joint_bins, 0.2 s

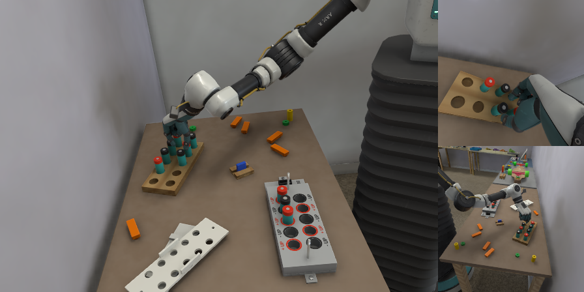R joints 11 44 77 7 -87 85, 380 -638 96, 0 0 -100, -6 -100 0, 20, tips 15 23 125, 15 72 126, 7 44 74, -10 40 66, -21 39 59. Torso joints 411. Base. Camera 1081 -49 667, -70 -45 -55, -48 87 -10

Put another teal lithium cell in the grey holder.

129 126 124 126 131 128 52 128 128 128 128 128 128 128 128 128 128 128 128 128 128 128 128 128 128 128
